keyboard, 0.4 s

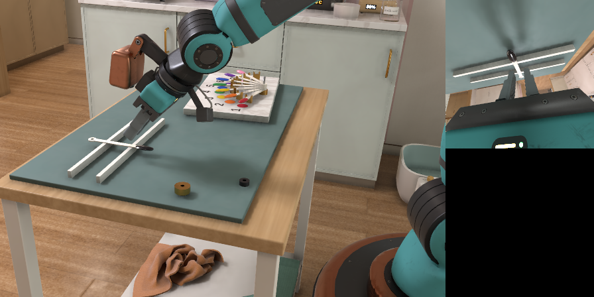R -153 355 835, -58 80 17, -28 0 -96, 19. Camera 1138, 2 42 91, 100 -4 0

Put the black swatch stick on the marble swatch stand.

> a16 f8 w9
